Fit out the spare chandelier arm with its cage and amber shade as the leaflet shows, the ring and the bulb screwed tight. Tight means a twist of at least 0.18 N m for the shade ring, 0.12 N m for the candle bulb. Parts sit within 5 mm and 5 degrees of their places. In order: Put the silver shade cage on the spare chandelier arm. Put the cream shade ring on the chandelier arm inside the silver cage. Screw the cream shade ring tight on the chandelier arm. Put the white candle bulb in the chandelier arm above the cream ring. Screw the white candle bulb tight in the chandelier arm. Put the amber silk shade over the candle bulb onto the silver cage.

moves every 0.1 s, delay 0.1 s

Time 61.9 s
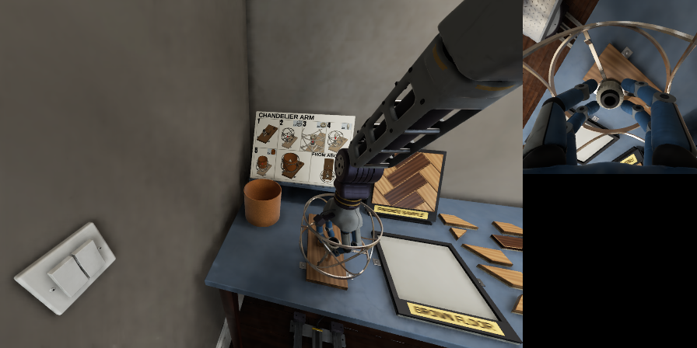C531 R551611339500600500437500577033t519475647i518525647m482524647r482475646e551478276

R500500500501446500500
R500500500501446500500
R500500500500448499500
R500500500500466499500
R500500500500487500500
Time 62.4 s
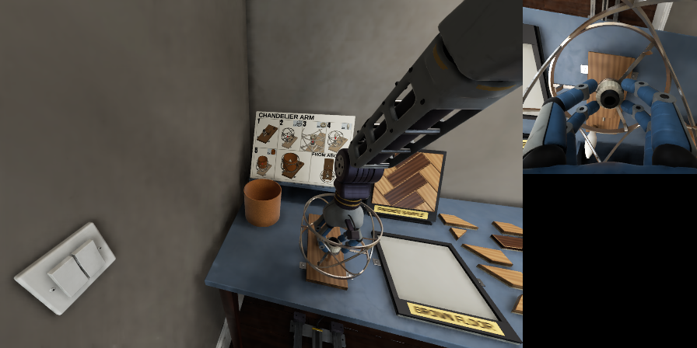C531 R551611339500600500400500501033t519475647i518524647m482524647r482475646e551478276

hold
Rt500502500i500498500m500499500r500501500
Rt500505500i500494500m500495500r500504500
hold
Rt500505500i500494500m500495500r500505500
Rt500505500i500494500m500495500r500505500
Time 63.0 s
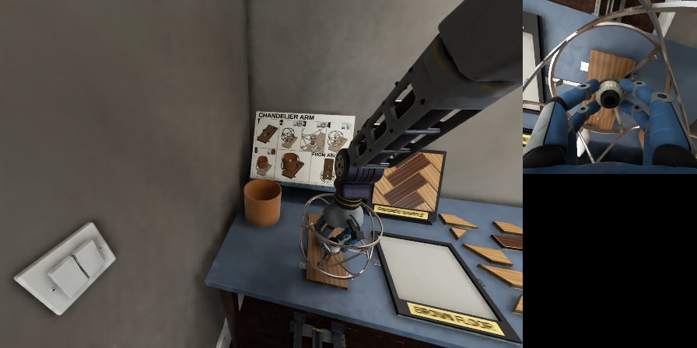C531 R551611339500600500400500496024t519480647i518520647m482521647r482479646e551478276

Rt499505500i500499499m500495500
Rt499501500i500497499m500498500r500501500
Rt500505497i500490496m500492497r500507497
Rt500510496i500483494m500485494r500514495
Rt500514494i500479492m500481492r500518493
R500499500500502500500t500509497i500486495m500488495r500512496
R500499500500519500500
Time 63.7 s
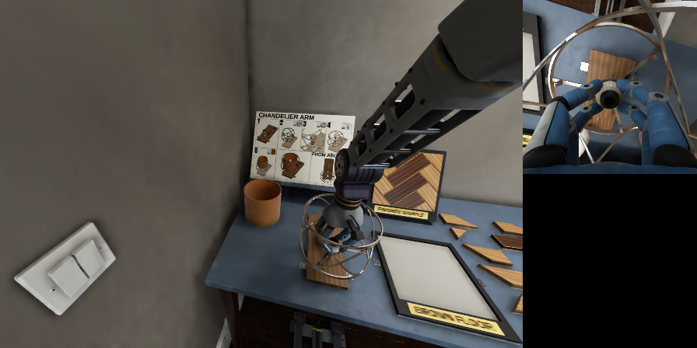C531 R551611339500600500400500497018t519483646i518517646m482517646r482482646e551478276

R500499500500539500500r500511496
R500500500500549500500
R500500500500551500500t499510496i500485494m500486495r500513495
R500499500500551501500t499511495i500483493m500485494r500515494
R500499500500551501500t499512495i500482492m500483493r500517493
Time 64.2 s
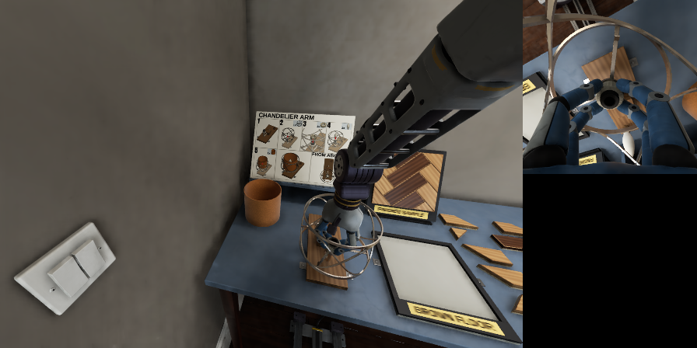C531 R551611339500600500433500574018t519483646i518517646m482517646r482482646e551478276

R500500500500551500500
R500499500500551500500i500482493r500516494
R500499500500551501500
R500499500500551501500
R500499500499551500500
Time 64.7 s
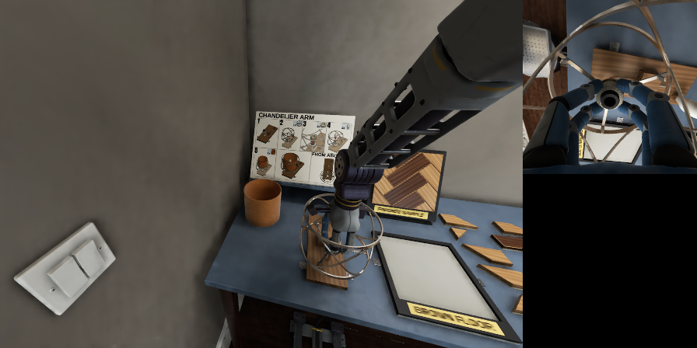C531 R551611339500600500513500599017t519483646i518517646m482517646r482483646e551478276

R500499500499551500500
R500499500500551500500
R500499500500551500500
R500499500500551500500
R500499500500551500500
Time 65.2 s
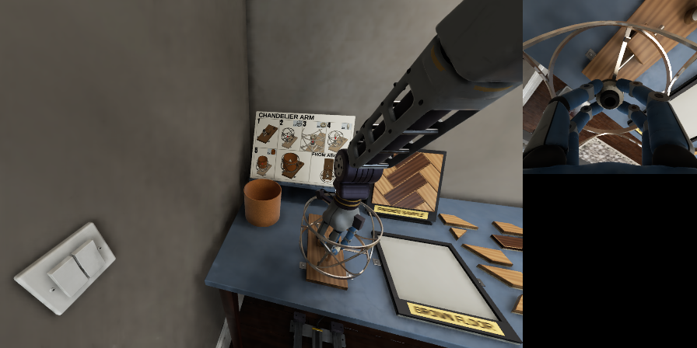C531 R551611339500600499593500537017t519483646i518517646m482517646r482483646e551478276

R500499500500550500500
R500499500500551500500t500510496i500485494m500486495r500513495
R500499500500551500500t500509497i500487495m500487496r500512496
R500499500500549500500
R500499500500532500500t500510496i500485494m500485494r500513495
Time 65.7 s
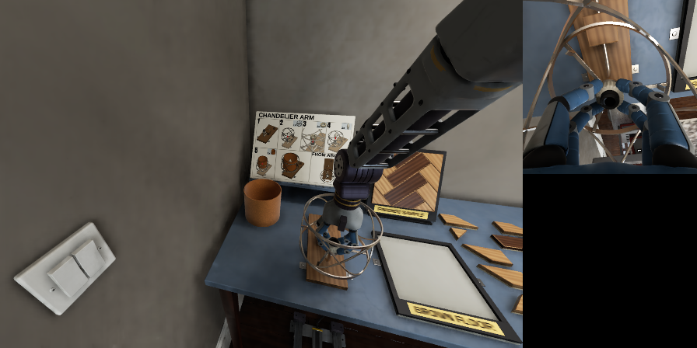C531 R551611339500600499585499447017t519483646i518516646m482518646r482483646e551478276

R500499500500513500500t500512495i500484494m500483493r500514495
Rt500513495i500483493m500482492r500515494
hold
Rm500482493
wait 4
Rt500507498i500491497m500490497r500508497
Rt500501500i500499500m500499500r500501500
Rt500499500i500501500m500501500r500499500
hold
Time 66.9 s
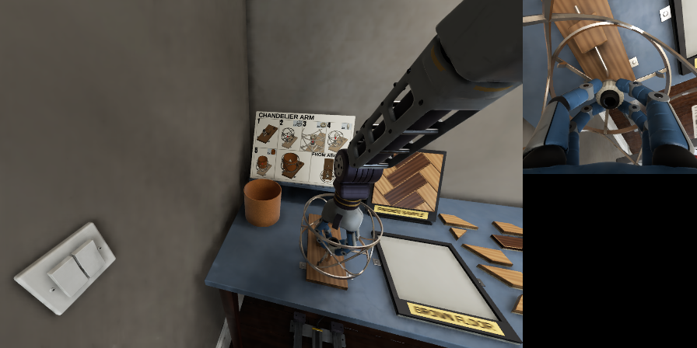C531 R551611339500600499580499439019t519482647i518516647m482519647r482483646e551478276

R500499500t500499500i500501500r500499500
Ri500501500m500500499r500499500
Rt500496499i500504499m500504499r500496499
Rt499492499i500509499m500507499r500492499
Rt499494500i500510499m500508500r500491500
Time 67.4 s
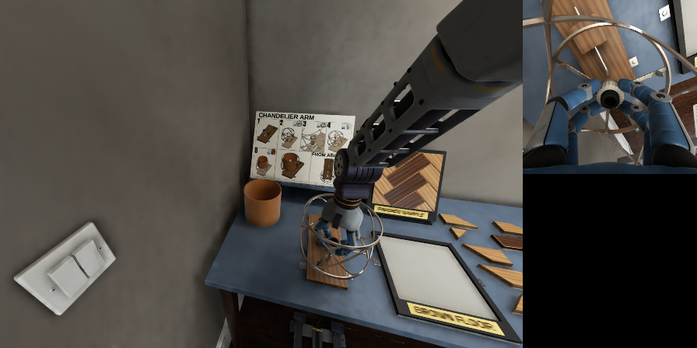C531 R551611339500600499579499438028t519477646i518521646m482523646r482478646e551478276

Ri500507500m500504501r500494501
R500494500500490500500i500502501m500500501r500499501
R500482500501469500500i500499500
R500468500501453500500i500498500
R500457500500448500500
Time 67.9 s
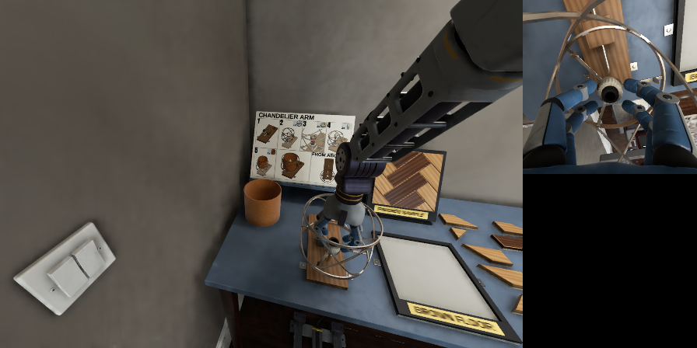C531 R551603339500600501597500474037t518474647i518527646m482526647r482473647e551476270

R501452502499448500500
R503451507500448500500
R506455516500448500500
R510462526500449499500
R514472535500450499500
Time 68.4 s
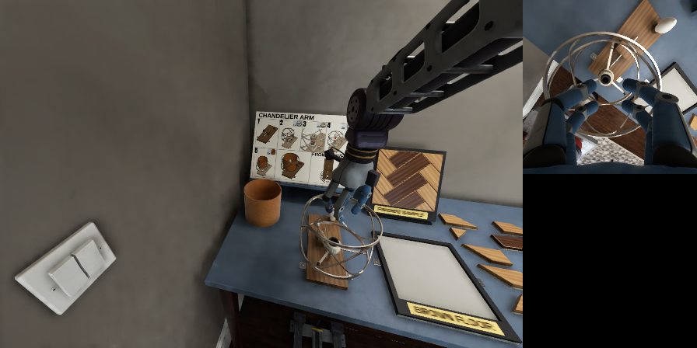C531 R554578346500600500575500566036t518474647i518526646m482526647r482474647e551473262

R516482541500451500500
R518492545500451500500
R519500547500450499500
R518507546500450499500
R517514544500450500500
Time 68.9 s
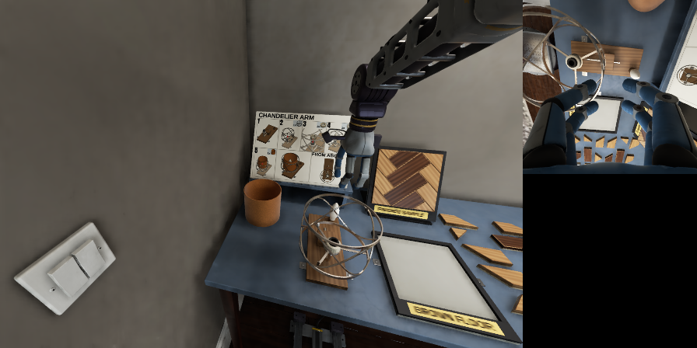C531 R563574368500600500501500600036t518474647i518526646m482526647r482474647e554479277

R516523539501450500500
R513533533501449500500
R510540526501448499500
R508546518501448499500
R505544511501449500500
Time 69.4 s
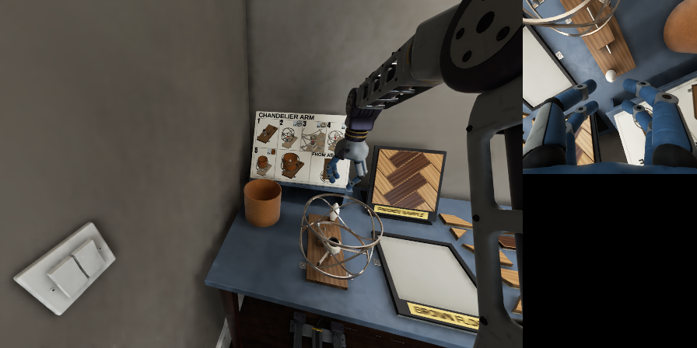C531 R570590386500600499419501558036t518474647i518526646m482526647r482474647e558491298

R502537506501451500500
R501527503501461500500
R501517502501480500500
R501509501
hold
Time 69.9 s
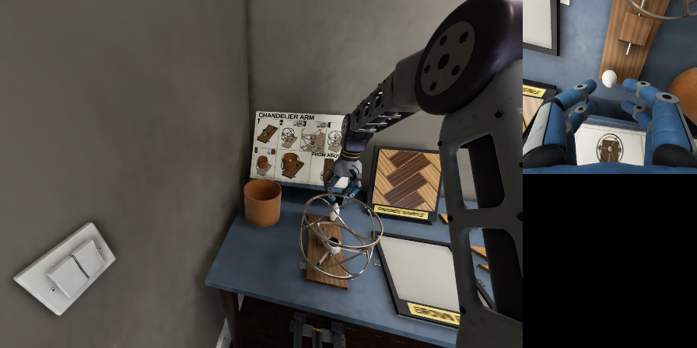C531 R571606388500600500400500497036t518474647i518526646m482526647r482474647e560498306

hold
R500500500
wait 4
R500501500
hold
hold
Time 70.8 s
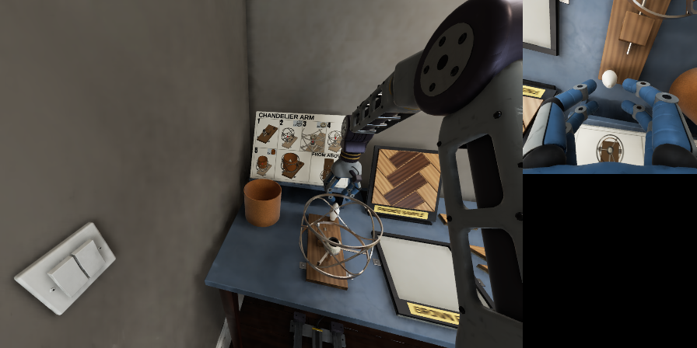C531 R571607388500600500400500497036t518474647i518526646m482526647r482474647e560499306

hold
R500507500
R500516500
R501526499
R501530499
R500528500
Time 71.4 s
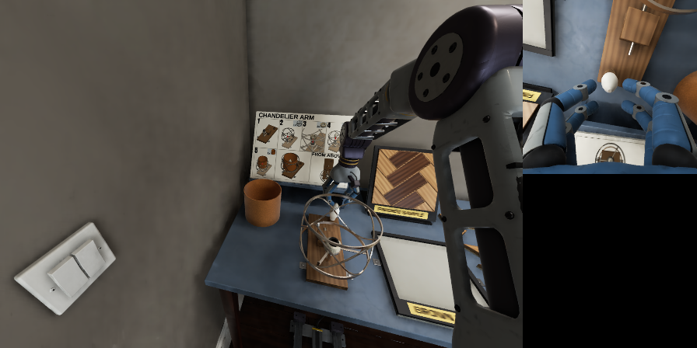C531 R571613388500600500400500497036t518474647i518526646m482526647r482474647e560501309

R500523500
R500517500
R500513500
R500508500
R500505500
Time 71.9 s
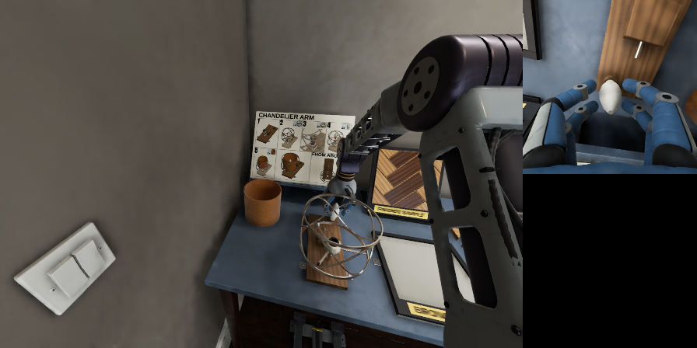C531 R571625388500600500400500497036t518474647i518526646m482526647r482474647e561506313

R500503500
hold
hold
Rt500502500i500499500m500498500r500502500
Rt500505500i500496500m500495500r500505500
Rt500505500m500495500
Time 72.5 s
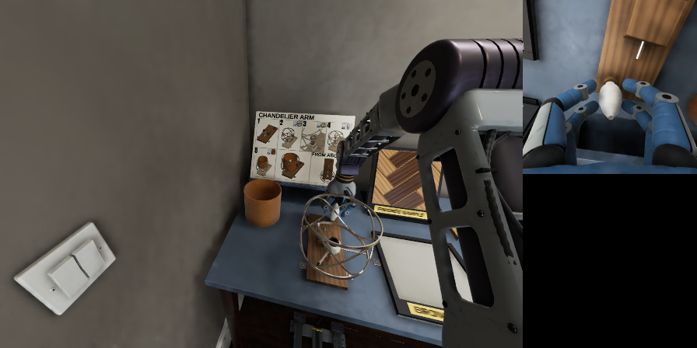C531 R571626388500600500400500497034t518476647i518525646m482524647r482475647e561507314

Rt500505500i500496500m500495500r500505500
Rt500505500i500496500m500495500r500505500
Rt500505500i500496500m500495500r500505500
Rt500505500i500496500m500495500r500505500
Rt500505500i500496500m500494500r500505500
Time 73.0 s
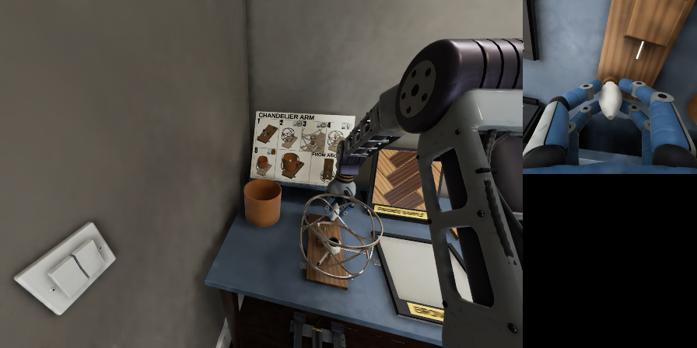C531 R571626388500600500400500497021t518483647i518520646m482518647r482482647e561507314

Rt500501500i500496500m500499500r500505500
Ri500496500r500505500
Rt500502499i500499500m500496499r500502499
Rt500507498i500495498m500490497r500505498
Rt500510496i500490496m500485494r500510495
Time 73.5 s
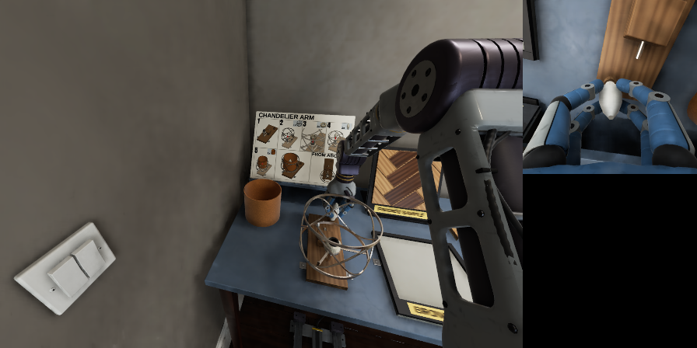C531 R571626388500600500400500497016t519485647i518517647m482516647r482486647e561507314

Rt500511496i500487495m500484494r500513495
Rm500486494
R500498500m500489496r500510497
R500496500
R500492500
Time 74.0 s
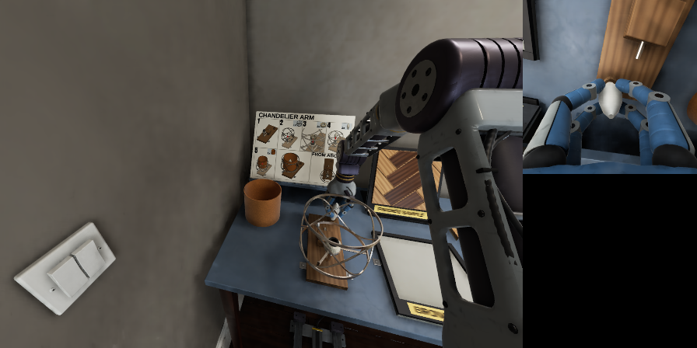C531 R571625388500600500400500497014t519487646i518516646m482512646r482489646e561506313

R500488500
R500482500
R500480500
R500486500
hold
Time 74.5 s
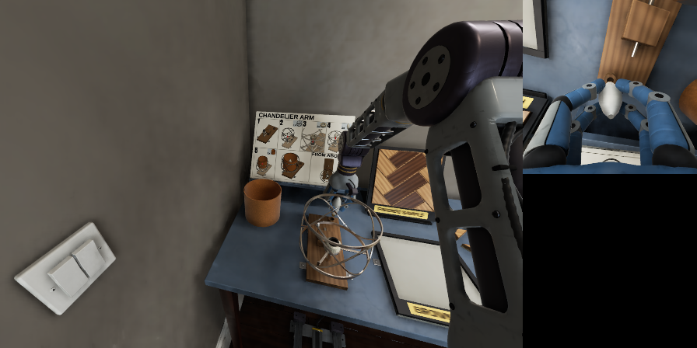C531 R571618388500600500400500497013t519487646i518516646m482513646r482489646e561503311

hold
hold
R499487497500493500500
R497472494500486499500
R496459491500483499500
R496453490499483500500
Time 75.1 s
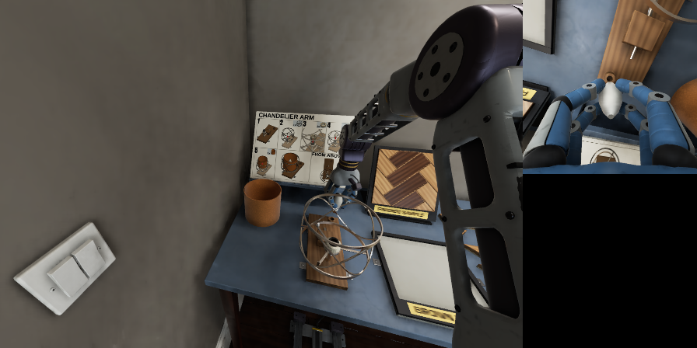C531 R570609386501600500401501484013t519487646i518516646m482513646r482489646e559497305

R496449489499483500500
R495449488499483500500
R494449486499483500500i501487495m501489496r501509496
R493451484499483499500
R490456478499482499500
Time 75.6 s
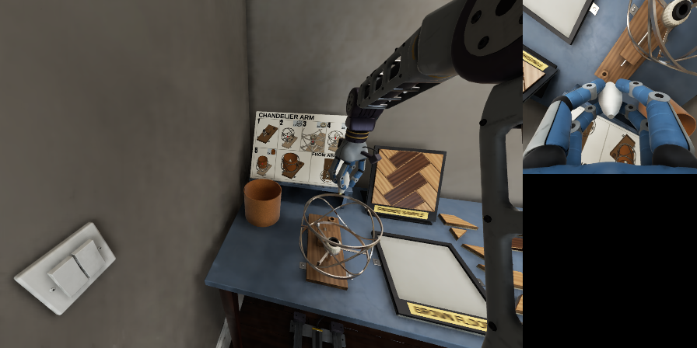C531 R568582380501600499412500453013t519487646i518516646m482512646r482489646e557486290

R487461470499482500500
R485470462499481500500
R483481457499481500500
R481492454499480500500i501487495m501490496r501508496
R480502454499480500500
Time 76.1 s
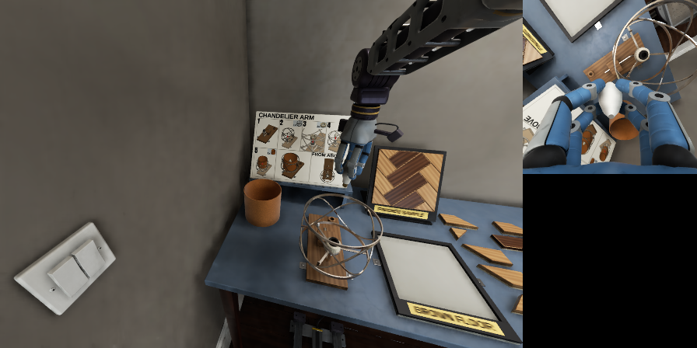C531 R560565360502600499434501425013t519487646i518516646m482512646r482489646e552475268

R482515457499480500500i501487495m501490496r501508496
R485527462499480500500i501487495m501490497r501508497
R489538472499481500500i501487495m501490497r501508497
R493544483499483500500t498509496i501487495m501490496r501508497
R497541492499484500500i501487495m501490496r501509497
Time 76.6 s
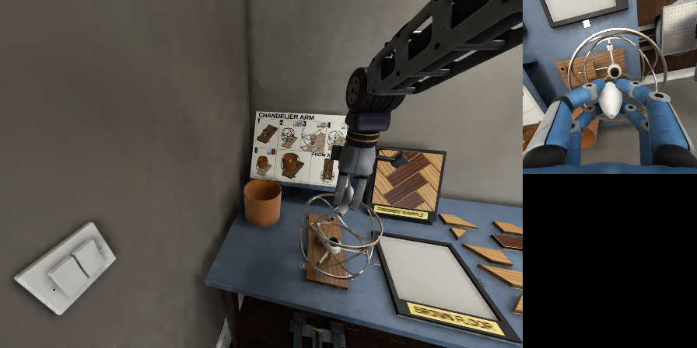C531 R552579341503600499466500406013t519487646i518516646m482512646r482488645e550472259

R499532497499486500500i501487495m501490496r501509497
R499521499500491500500i501487495m501490496r501509497
R500513500500497500500i501487495m502490496r502508496
R500505500i501487495m502490496r502508496
Ri502487495m502490496r502508496
